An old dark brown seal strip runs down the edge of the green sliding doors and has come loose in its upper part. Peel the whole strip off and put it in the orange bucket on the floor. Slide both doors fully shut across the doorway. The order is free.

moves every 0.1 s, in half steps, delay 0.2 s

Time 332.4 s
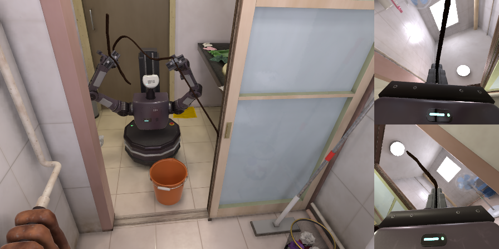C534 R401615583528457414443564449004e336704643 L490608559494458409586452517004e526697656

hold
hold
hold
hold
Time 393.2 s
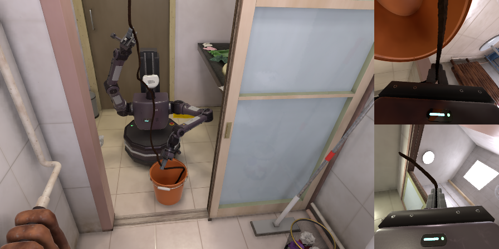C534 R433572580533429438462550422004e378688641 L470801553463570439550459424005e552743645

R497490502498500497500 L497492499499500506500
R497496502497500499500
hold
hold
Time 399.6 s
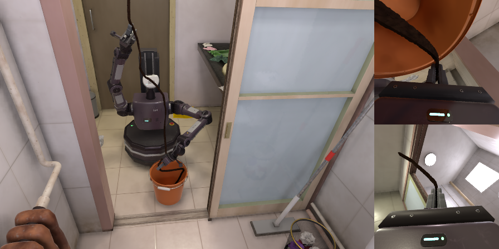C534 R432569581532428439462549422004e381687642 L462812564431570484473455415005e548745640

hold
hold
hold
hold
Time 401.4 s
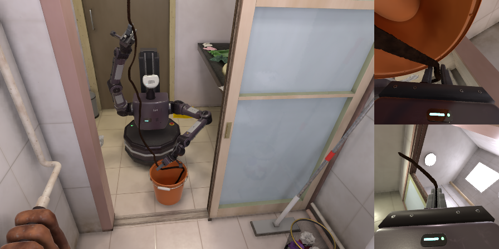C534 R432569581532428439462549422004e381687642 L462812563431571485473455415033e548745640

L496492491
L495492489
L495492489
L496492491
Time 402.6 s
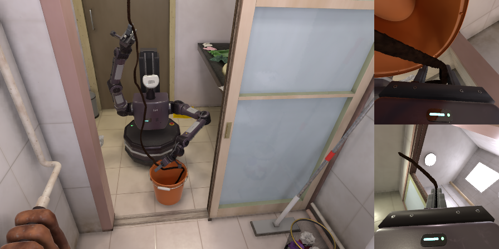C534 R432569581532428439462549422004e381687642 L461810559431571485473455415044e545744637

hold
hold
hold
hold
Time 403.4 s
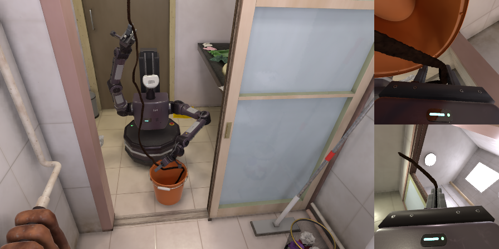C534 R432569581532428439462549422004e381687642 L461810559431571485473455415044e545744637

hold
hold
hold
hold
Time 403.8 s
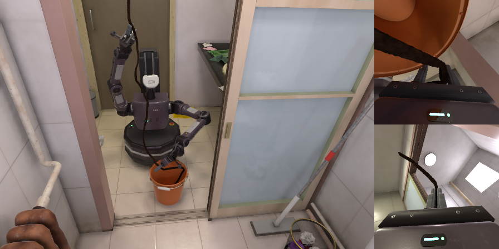C534 R432569581532428439462549422004e381687642 L461810559431571485473455415044e545744637

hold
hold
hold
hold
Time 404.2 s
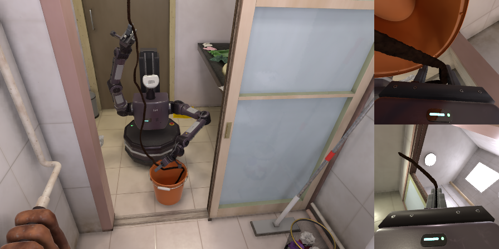C534 R432569581532428439462549422004e381687642 L461810559431571485473455415044e545744637

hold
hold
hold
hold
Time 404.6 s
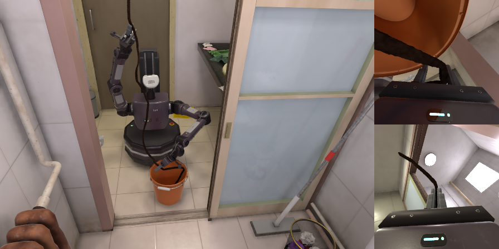C534 R432569581532428439462549422004e381687642 L461810559431571485473455415044e545744637

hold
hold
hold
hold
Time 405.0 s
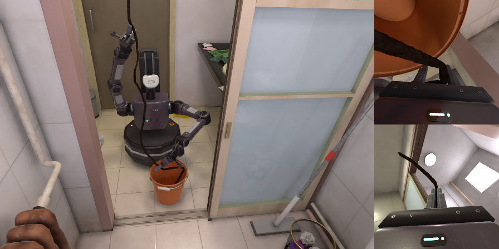C534 R432569581532428439462549422004e381687642 L461810559431571485473455415044e545744637

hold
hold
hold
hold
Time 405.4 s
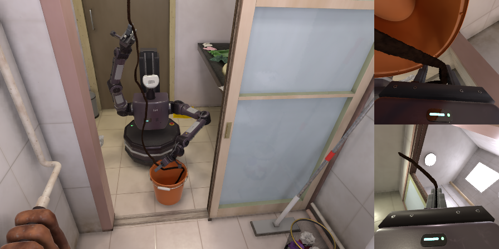C534 R432569581532428439462549422004e381687642 L461810559431571485473455415044e545744637

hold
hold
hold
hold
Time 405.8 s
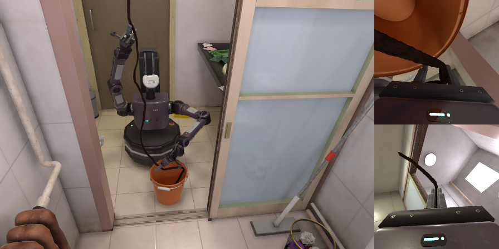C534 R432569581532428439462549422004e381687642 L461810559431571485473455415044e545744637

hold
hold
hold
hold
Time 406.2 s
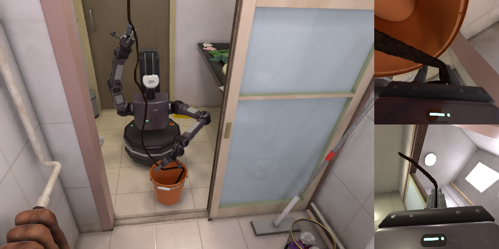C534 R432569581532428439462549422004e381687642 L461810559431571485473455415044e545744637

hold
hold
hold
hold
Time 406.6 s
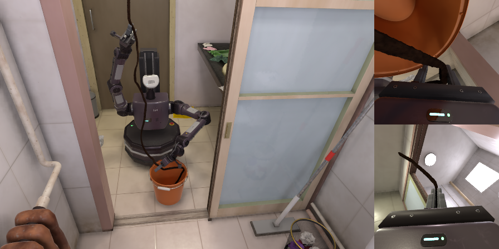C534 R432569581532428439462549422004e381687642 L461810559431571485473455415044e545744637

R494498502 L499498503503498501500
R488498503 L501496504505494504503
R479500505499500498500 L499494506509492506500
R471500507 L498492508513488505505e505502504
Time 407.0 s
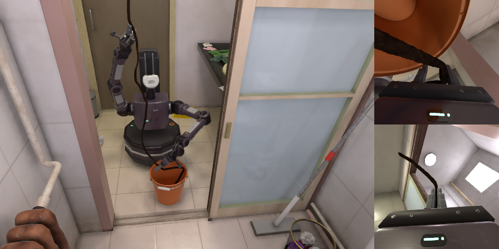C534 R431569581532428439462549422004e380687642 L461810560430570485475456414044e546745637

R463502506497502499500 L498490508517484508500e506502506
R457500508 L500488510519482511508
R458500506 L500490510521482513500
R458500509 L500490510519482511500
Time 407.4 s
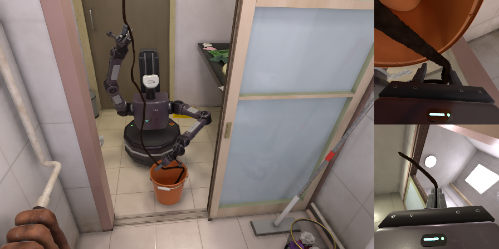C534 R424570582531427440461548422004e373688641 L461808562428568485488466407052e547746639

R458500509497502499500e465506502 L500490510519482511500
R457500508 L498490511519482511505
R458500509497502499500 L498490511519482511500
R457502508 L501490512521482510500
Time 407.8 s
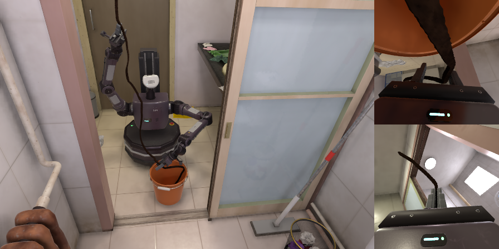C534 R415570583530426440460548421004e365689641 L460806564424563485503481402057e550749642

R457502508499502498500 L500488510522482511500
R458500506 L498490508521482513505
R460500508497502499500 L498490508521484513500
R458500509 L500490507522486511503
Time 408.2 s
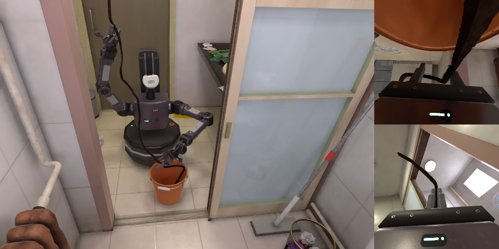C534 R405570584529425440460547422004e359691641 L460804566421559484518498402062e553752644

R457500508 L500490507522486511500
R458500509497502499500 L499490506522486511500
R458500509 L499490506522486511500
R458500506 L499488506522486511505
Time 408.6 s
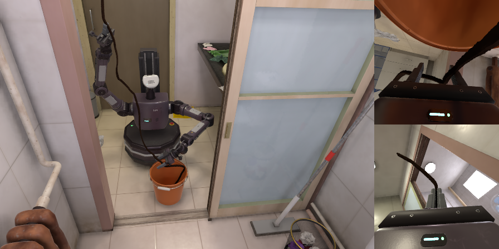C534 R396571585528425441459547422004e354693642 L460803567418555485528517406065e554755646

R460500508 L499490506523486513500e504508507
R458500509497502499500 L498490504523486513500
R457500508 L499490506524486510500
R458500506499502498500 L499490506524488510505
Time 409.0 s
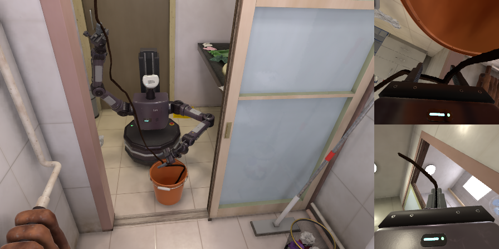C534 R387571587527424441458546422004e349695643 L460800568415550485536536414070e555757647

R460500508497502499500 L499490506523488513500
R461500510 L499490503523486513500
R462500509498502501500 L498490501524486510500
R470500509 L500490500524488510504
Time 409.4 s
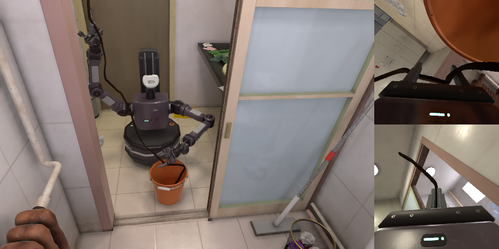C534 R378572588526423441457545422004e345697643 L460799569412545485540554426075e556760649

R477500506 L502492499524488510500
R487500502499500498500 L499492496524488510500
R495498503 L499492496525488512500
L499492496525488512503
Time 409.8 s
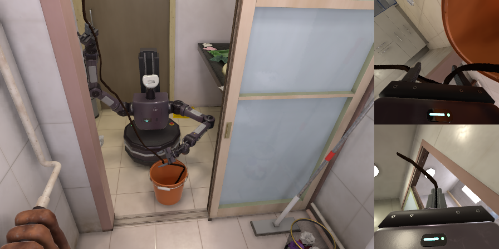C534 R372572589525423442457545422004e343698644 L460797568410541485542570442079e556762649

L501492497526488509500
L499490496526490509500
L499492496521490510500e500502500
L501494497517492508500e500502500
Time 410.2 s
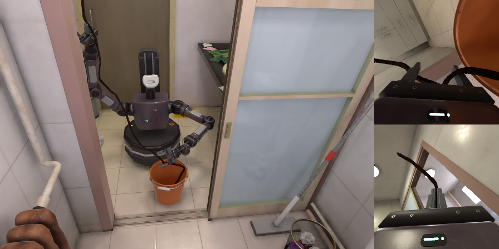C534 R372572589525423442457545422004e343698644 L460795567408537485540583461082e556764649

L502494499513494505500
L502498499509496503500
hold
L500498500
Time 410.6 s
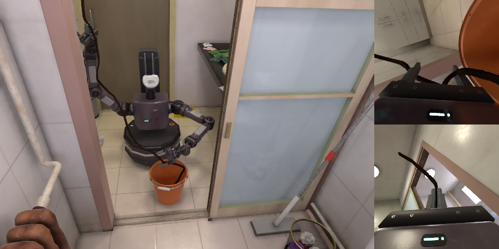C534 R372572589525423442457545422004e343698644 L460795566407534484538588472082e556765650

hold
hold
hold
hold
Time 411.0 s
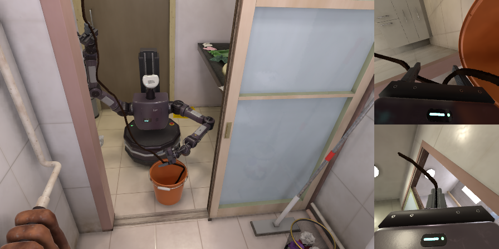C534 R372572589525423442457545422004e343698644 L460794566407535484538588472082e556765650

hold
hold
hold
hold
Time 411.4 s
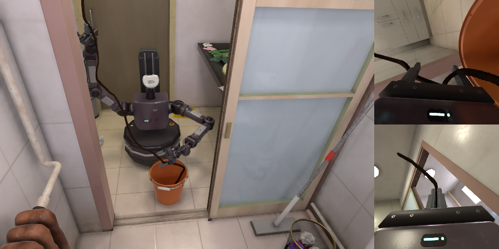C534 R372572589525423442457545422004e343698644 L460794566407535484538588472082e556765650

hold
hold
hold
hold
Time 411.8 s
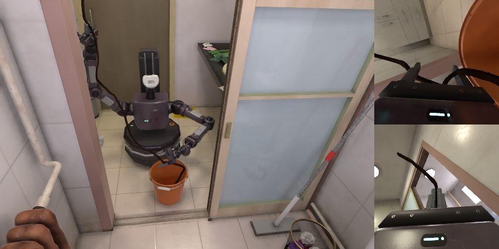C534 R372572589525423442457545422004e343698644 L460794566407535484538588472082e556765650

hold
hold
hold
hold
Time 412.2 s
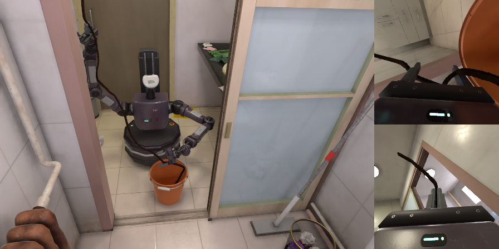C534 R372572589525423442457545422004e343698644 L460794566407535484538588472082e556765650

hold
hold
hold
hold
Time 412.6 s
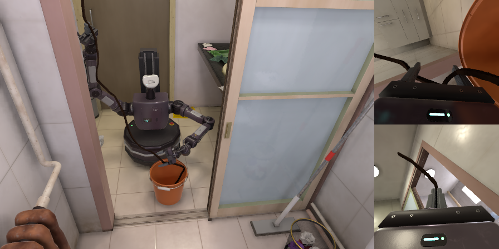C534 R372572589525423442457545422004e343698644 L460794566407535484538588472082e556765650

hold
L501498502494500499503
L503498501489502498504
L506498501481504493500
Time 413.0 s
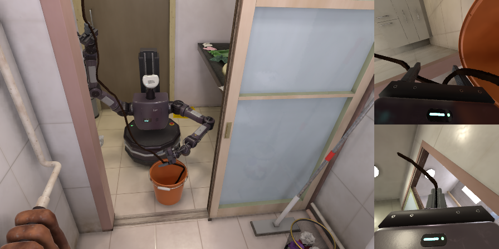C534 R372572589525423442457545422004e343698644 L460794566408535484538588470082e556765650

L510496500474506491506
L514492503473506492500
L519492504476504492500
L525490505484502494500
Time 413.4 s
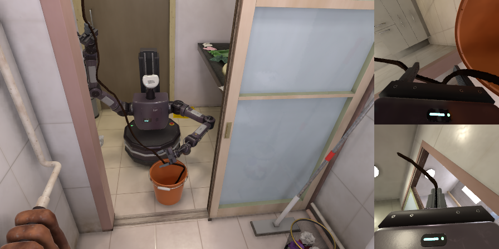C534 R372572589525423442457545422004e343698644 L462794567409536481541579454088e557763652

L532486505
L536486507
L537486509500500500500
L536486507
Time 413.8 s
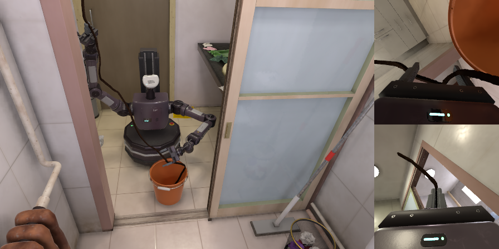C534 R372572589525423442457545422004e343698644 L469791568410537479543574448088e560762656

L533486506
L525488505
L515492504
L507496503
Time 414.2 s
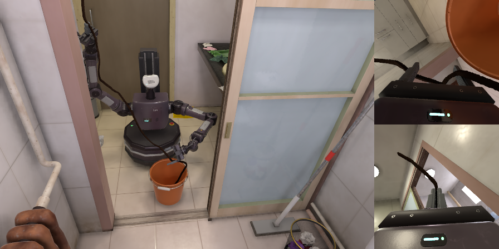C534 R372572589525423442457545422004e343698644 L476789569410537479542574448088e561760659

hold
hold
hold
hold
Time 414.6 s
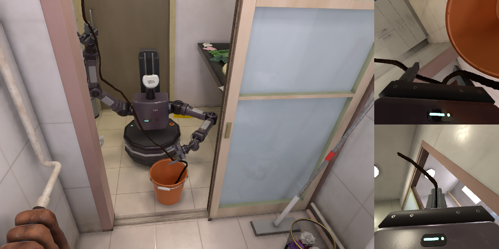C534 R372572589525423442457545422004e343698644 L476788569410537479542574448088e562760660

hold
hold
hold
hold
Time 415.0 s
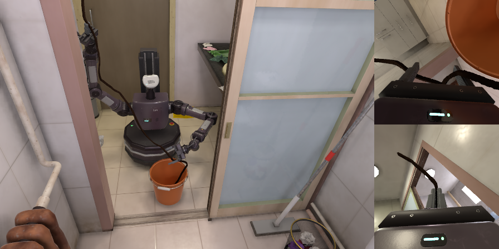C534 R372572589525423442457545422004e343698644 L476789569410537479542574448088e562760660

hold
hold
hold
hold
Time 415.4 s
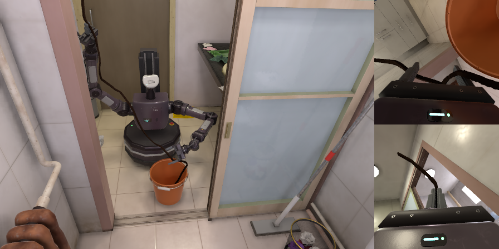C534 R372572589525423442457545422004e343698644 L476789569410537479542574448088e562760660

hold
L501498502500500500497
L500500500499500498500
L497500499496502498490
